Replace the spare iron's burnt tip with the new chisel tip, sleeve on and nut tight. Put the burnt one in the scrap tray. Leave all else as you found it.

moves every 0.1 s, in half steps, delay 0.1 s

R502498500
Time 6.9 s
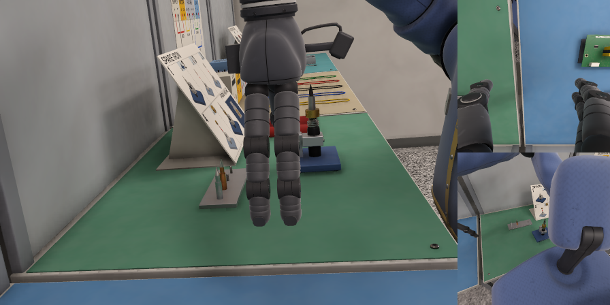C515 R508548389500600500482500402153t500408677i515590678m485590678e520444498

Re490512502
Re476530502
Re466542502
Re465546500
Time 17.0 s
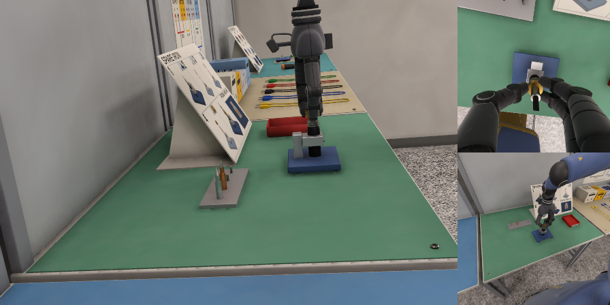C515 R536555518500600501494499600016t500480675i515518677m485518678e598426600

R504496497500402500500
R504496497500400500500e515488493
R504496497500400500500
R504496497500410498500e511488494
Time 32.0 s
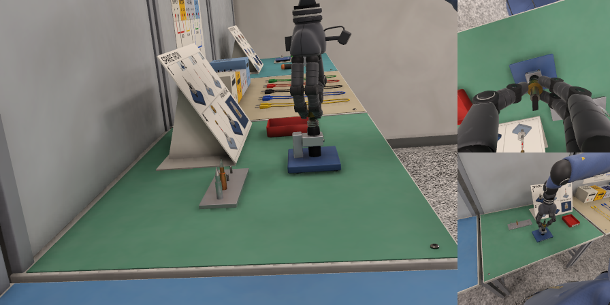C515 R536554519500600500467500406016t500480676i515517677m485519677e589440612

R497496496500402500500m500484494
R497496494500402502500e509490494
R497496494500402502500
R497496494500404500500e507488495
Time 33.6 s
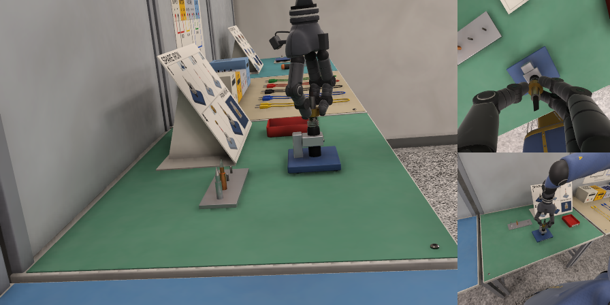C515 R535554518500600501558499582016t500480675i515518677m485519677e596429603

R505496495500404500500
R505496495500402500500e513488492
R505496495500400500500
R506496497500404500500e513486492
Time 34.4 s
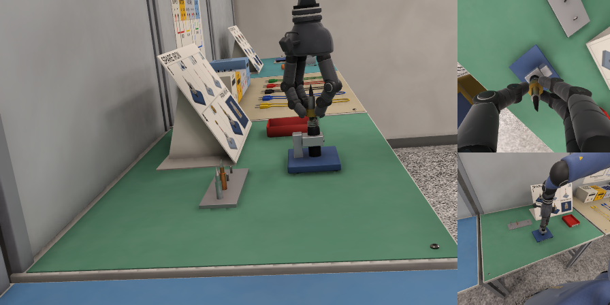C515 R536554518500600501427499569016t500481675i515517677m485520678e601422598

R502496500500432498500
R502496500500462500500
hold
hold
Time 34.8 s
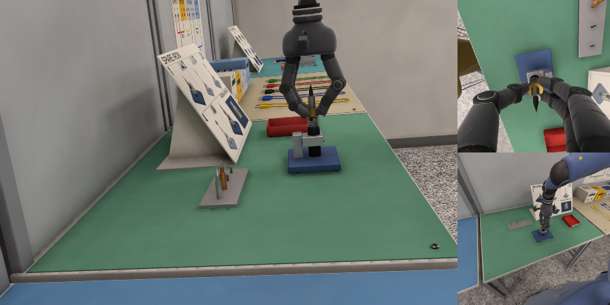C515 R536554518500600501406500535016t500481675i515517677m485520678e603420595

R500496498t500519492i500486495m500484494
R500496498500502500500t500509497i500493498m500493498
R500496498500504500500t500499500i500501500m500501500
R500496498500508500500t500499500i500502500m500502500
R502498498500522500500t500498500i500503500m500503500
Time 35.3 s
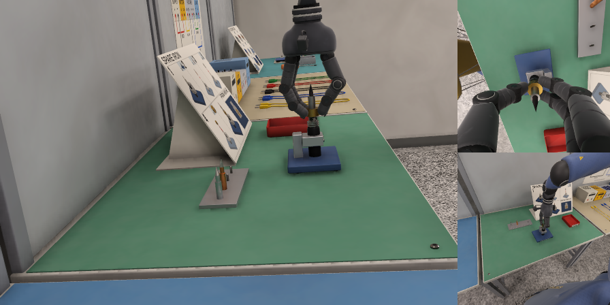C515 R536554518500600501407500536019t500478676i515518678m485521678e603420596

R501498496500538500500t500497500i500504500m500504500
R501498496500564500500t500497499e491510508
R499498496502584500500i500504500
R499496496502594500500t500498500i500503500
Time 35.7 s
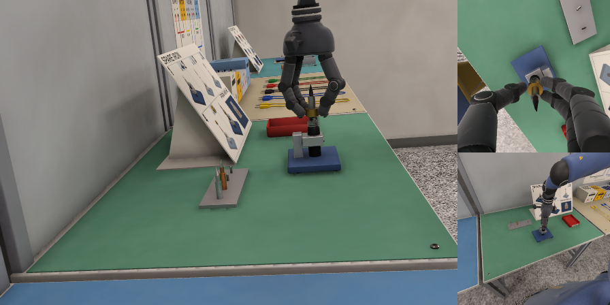C515 R536554518500600501426500567026t500475676i515522678m485525678e602422597

R499498496500596500500t500498501i500503500m500501500e487518516
R500498498500598500500
R502498498500596502500e489516516
R500498498500596502500t500499500
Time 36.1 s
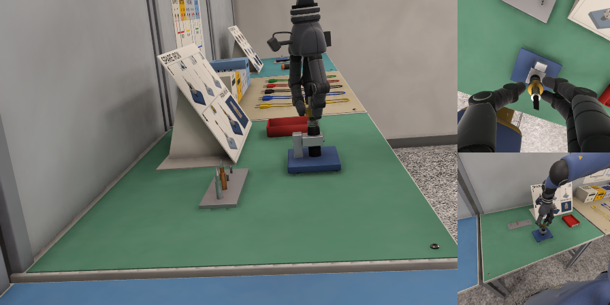C515 R535554517500600500488500599030t500473676i515525678m485526678e599425600

R500498498500596500500e488516514
R499498496500598500500
R500498498502596500500
R500500498500596500500e490518514
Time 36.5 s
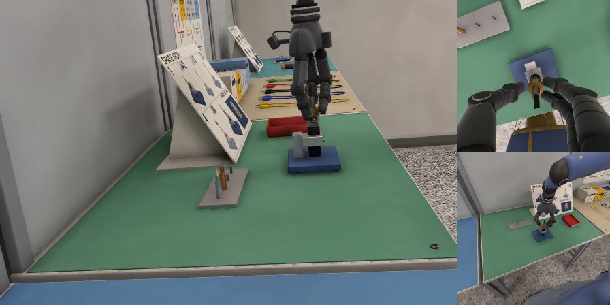C515 R535554517500600500556500583031t500472676i515526678m485526678e597428603

R500498500500596500500
R502498500500596500500
R500498500500596500500e490516514
R500498500502596500500
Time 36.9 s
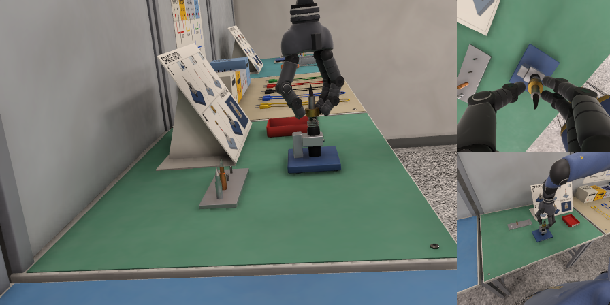C515 R535554518500600499596500527031t500472676i515526678m485526678e595432606

R502498498502598500500e490514510
R504500497500598500500
R504498499500596500500e494516513
R502498500500596500500
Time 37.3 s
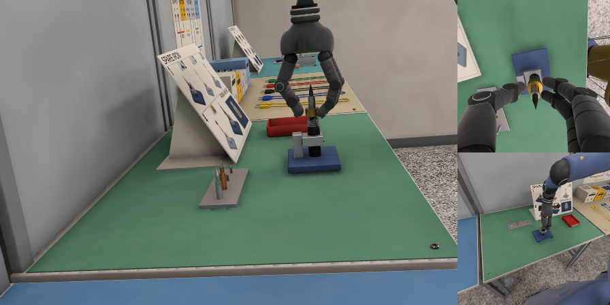C515 R535554518499600500590500457031t500472676i515526678m485526678e593435608

R502498500500596500500e491512510
R504498499500596500500
R504496497500596500500e491514510
R504498497500596500500
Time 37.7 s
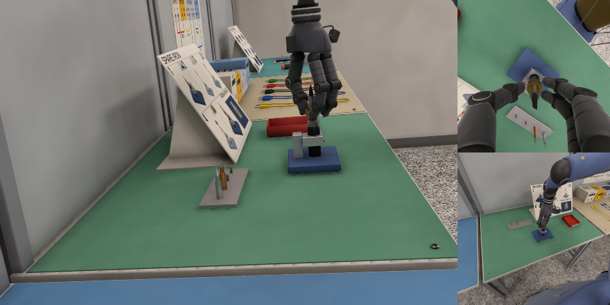C515 R536554519499600500541500409031t500472676i515526678m485526678e591437610

R504498497500598500500e491514508
R504500497500598500500
R504498497500596500500e493512505
R504498497500596500500
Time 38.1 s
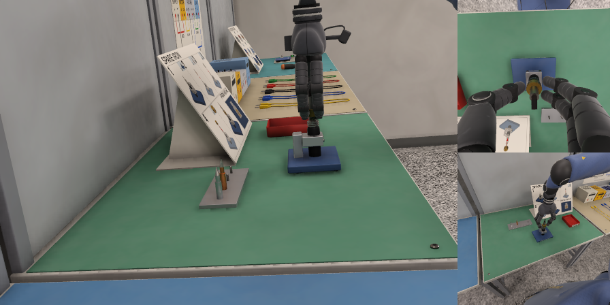C515 R536554519499600500471500404031t500472676i515526678m485526678e589439611

R503498495500596500500e491514506
R503498495500590500500
R501498496500582500500e493512505
R502498498500562500500
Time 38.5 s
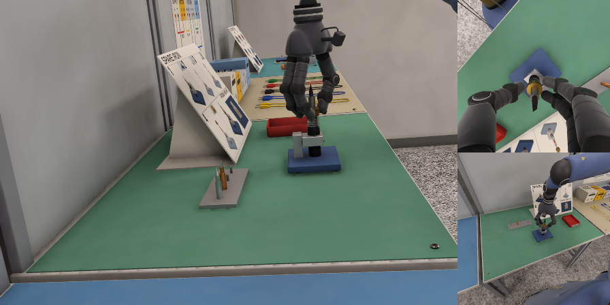C515 R536554518499600501417500445031t500472676i515526678m485526678e588442612

R502498498500530500500
hold
R501498496
hold
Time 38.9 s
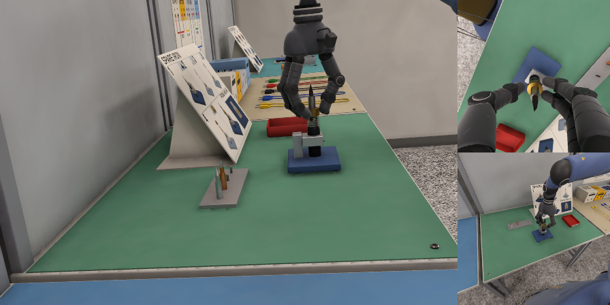C515 R536554518499600501407500463031t500472676i515526678m485526678e587443613

hold
Rt500503500i500497500m500497500
R502498498500498498500t500505500i500496500m500495500
Ri500496500
R502496498500496500500t500504500i500496500m500495500
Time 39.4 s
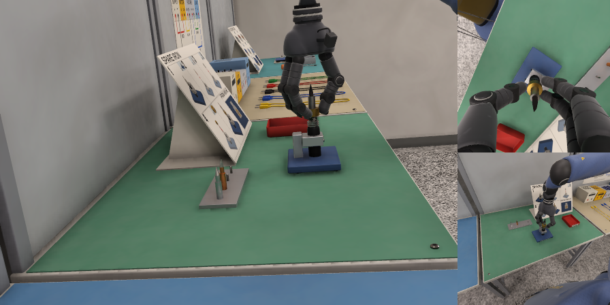C515 R536554518500600500408500462025t500476676i515523678m485523678e587443613

Rt500505500i500496500m500499500
R502498498500494500500t500499500i500496500m500501500
R502498498500480500500t500499500i500496501
R500498498500462500500t500505499i500498500m500496499e504494497
